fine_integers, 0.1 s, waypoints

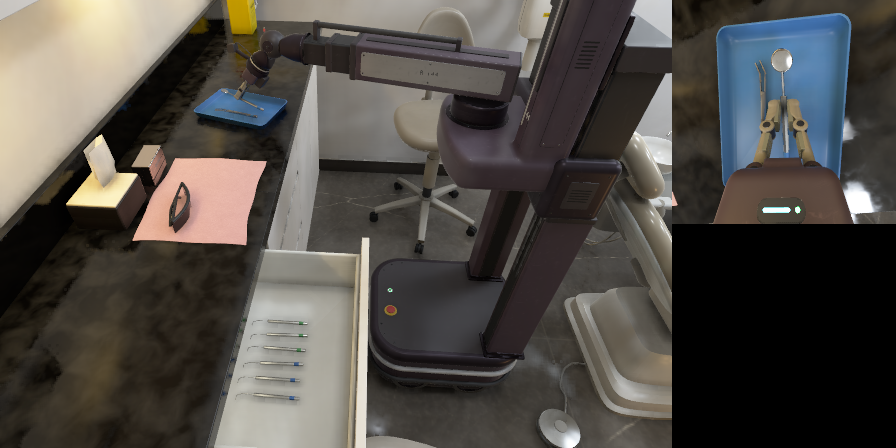R 726 -152 309, 60 -2 -80, -23 -96 -15, 7. Camera 353 1057 914, 5 -73 -68, -100 -7 0
72561,-15179,30919,-28823,4186,-9756,696

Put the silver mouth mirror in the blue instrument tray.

72992,-16540,29123,-29715,4793,-7135,26
